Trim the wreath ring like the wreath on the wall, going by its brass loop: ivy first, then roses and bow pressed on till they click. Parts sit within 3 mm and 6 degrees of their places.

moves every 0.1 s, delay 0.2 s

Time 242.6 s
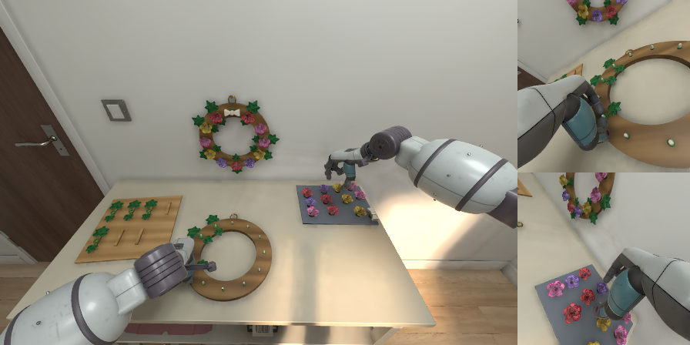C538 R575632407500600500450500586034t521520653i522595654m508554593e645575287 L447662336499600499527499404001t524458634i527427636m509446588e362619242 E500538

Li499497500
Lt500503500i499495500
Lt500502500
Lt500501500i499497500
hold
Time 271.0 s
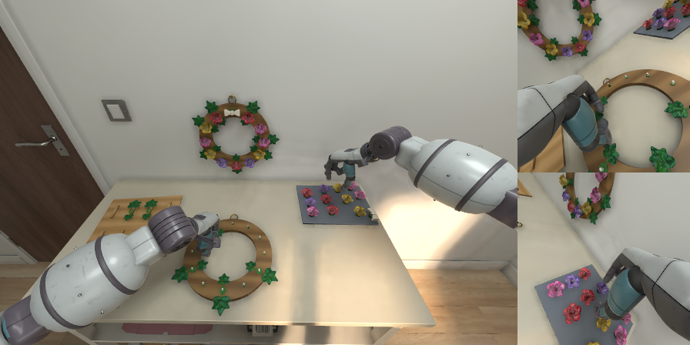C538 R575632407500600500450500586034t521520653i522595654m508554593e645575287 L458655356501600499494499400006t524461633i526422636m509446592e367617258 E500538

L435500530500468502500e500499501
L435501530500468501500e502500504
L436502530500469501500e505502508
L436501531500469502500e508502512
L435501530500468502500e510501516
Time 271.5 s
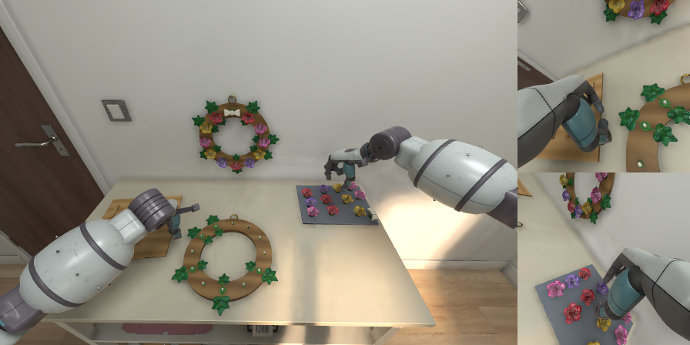C538 R575632407500600500450500586034t521520653i522595654m508554593e645575287 L425655370501600498548498412006t524461633i526422636m509446592e365616257 E500538

L435501530500468502500e511500519
L435501530500468502500e513499523
L437502530500469502500e515498527
L442501528500471502500e516496528
L450503523500475501500e515495526
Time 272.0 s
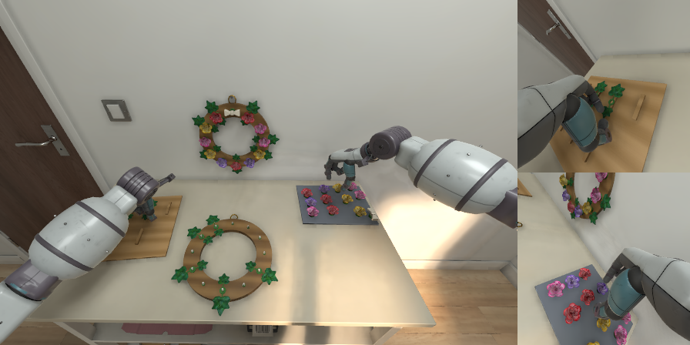C538 R575632407500600500450500586034t521520653i522595654m508554593e645575287 L392655385501600498587498450006t524461633i526422636m509446592e370616265 E500538

L465505516500482501500
L479508510500490502500
L492506505500496502500
hold
hold
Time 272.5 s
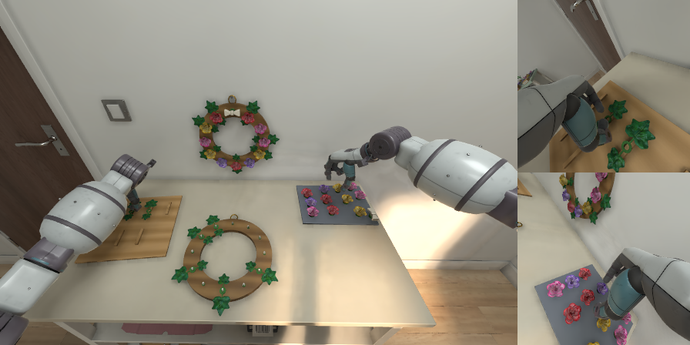C538 R575632407500600500450500586034t521520653i522595654m508554593e645575287 L373657393501600498598499481006t524461633i526422636m509446592e376614276 E500538

hold
hold
L500504500501499500500
L500508499
L501511499
L501510499501500500500
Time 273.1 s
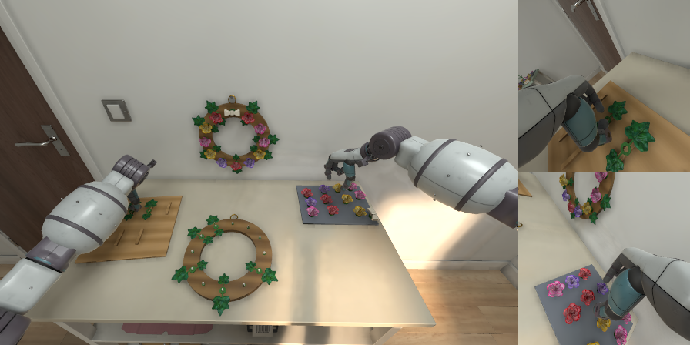C538 R575632407500600500450500586034t521520653i522595654m508554593e645575287 L373658394500600499598500481006t524461633i526422636m509446592e376614276 E500538

L501507500
hold
hold
hold
hold
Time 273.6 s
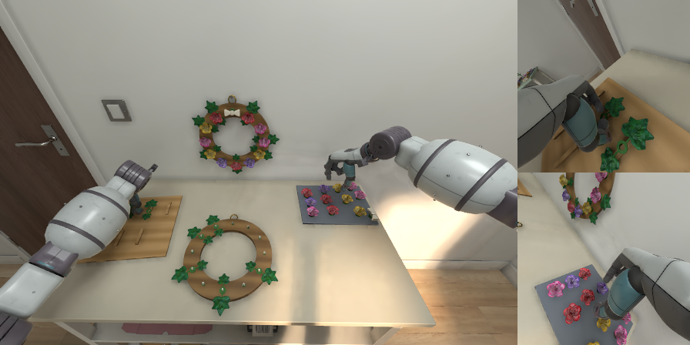C538 R575632407500600500450500586034t521520653i522595654m508554593e645575287 L373662393500600500598500482006t524461633i526422636m509446592e377616275 E500538

Lt499497500i500504500
Lt500495500i501506500
hold
Lt500497500i501506499
Lt500500499i500502498
Lm500500498
Li500501499m500500497
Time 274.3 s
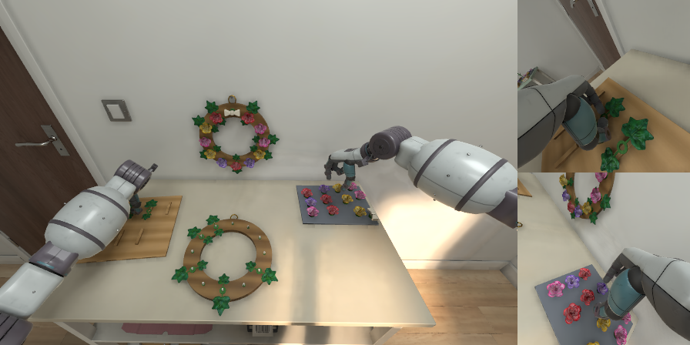C538 R575632407500600500450500586034t521520653i522595654m508554593e645575287 L373662393500600500598500482001t524458634i527426636m509446592e377616275 E500538

Lm500500497
hold
Lm500500498
Lt500498500
L500499500
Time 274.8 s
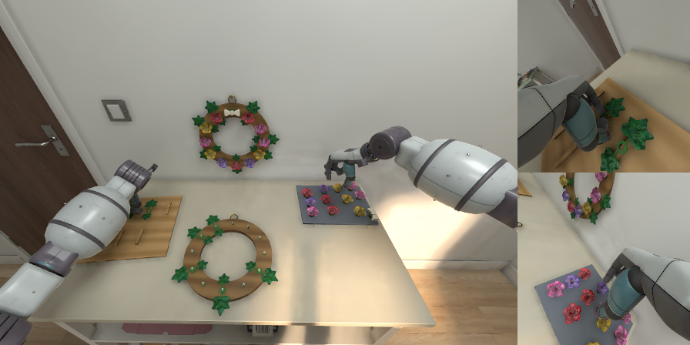C538 R575632407500600500450500586034t521520653i522595654m508554593e645575287 L373662393500600500598500482002t524459633i527427635m509446589e377616275 E500538

L500493500
L502485499i500502499
L511476496500504500500
L523472492500509500500
L541478486500515500500e490499489
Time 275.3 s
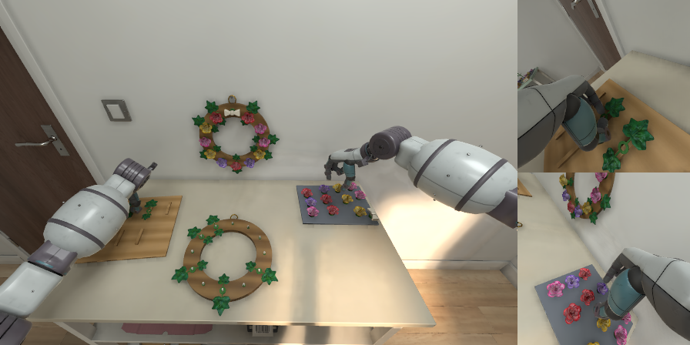C538 R575632407500600500450500586034t521520653i522595654m508554593e645575287 L373659393500600500598500482001t524458633i527427636m509446588e377615275 E500538

L556489481500520500500e492503486
L564498478499523500500e495507485
L564500478499523500500e498508487
L565501479499523500500e500507490
L565501479499523499500e502507492
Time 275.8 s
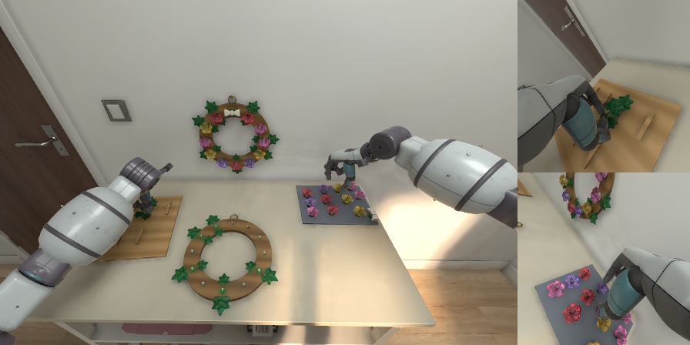C538 R575632407500600500450500586034t521520653i522595654m508554593e645575287 L394650386499600500590501456001t524458633i527427635m509446588e373616270 E500538

L565501479499523499500e504507495
L565501478500523499500e505507497
L566501478500523499500e507507499
L566501478499523499500e509508501
L565501479499523499500e511507504
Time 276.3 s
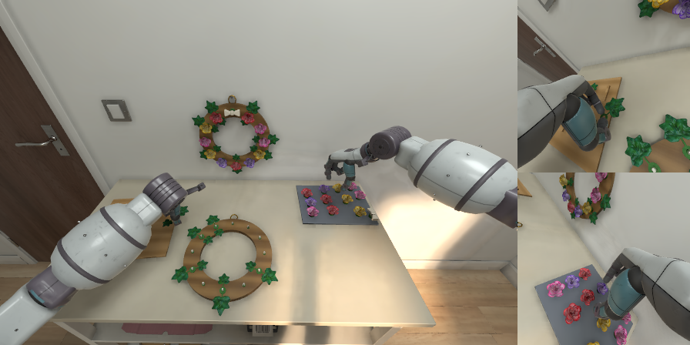C538 R575632407500600500450500586034t521520653i522595654m508554593e645575287 L427650376498600500566501425001t524458633i527427635m509446588e374619267 E500538

L565502479499523499500e513508506
L565500479500523499500e514508508
L565500478500524499500e516508509
L565500479500524499500e519507511
L565500479499523499500e521507513
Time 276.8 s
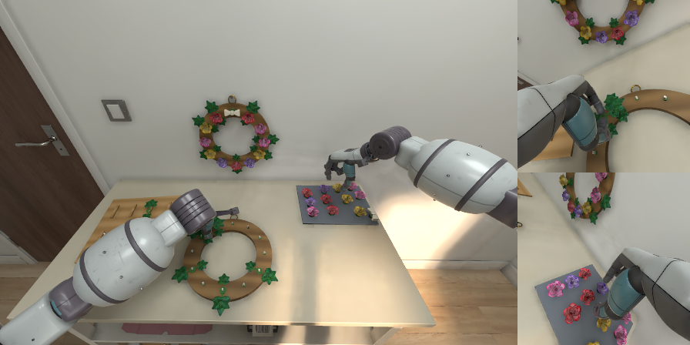C538 R575632407500600500450500586034t521520653i522595654m508554593e645575287 L459650365498600500531501405001t524458633i527427635m509446588e380623269 E500538

L565501479499523499500e523507514
L563503479499522499500e524507514
L556507482500520499500e521506511
L545513486500517499500
L526518492500512499500
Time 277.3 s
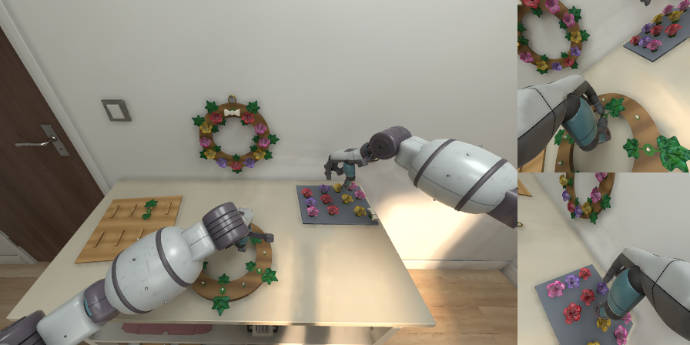C538 R575632407500600500450500586034t521520653i522595654m508554593e645575287 L492651354499600500492500400001t524458633i527427635m509446588e391626276 E500538

L511517497500506499500
L501512500
hold
hold
hold
